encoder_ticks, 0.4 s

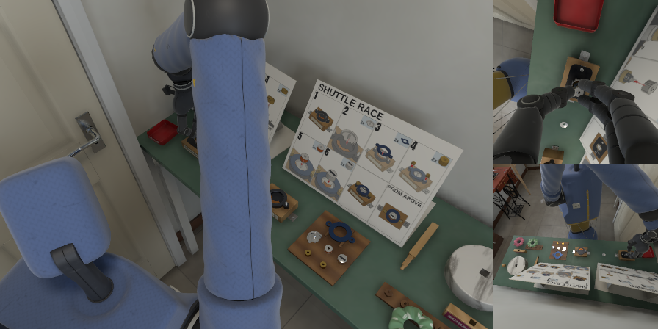R joints 147 -12 -135 100 -23 46 -146, 653 221 91, 1 0 -100, 99 -11 1, 5, tips 0 -13 176, 15 14 178, -15 15 178. Torso joints 456. Base. Camera -47 -351 930, 57 32 -76, 42 -90 -6
3725,1916,514,3189,1784,2569,382,5,0,-13,176,15,14,178,-15,15,178,456,0,0,2048

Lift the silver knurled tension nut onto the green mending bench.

3742,1905,489,3191,1831,2575,176,0,0,-5,173,15,10,177,-15,9,176,456,0,0,2048
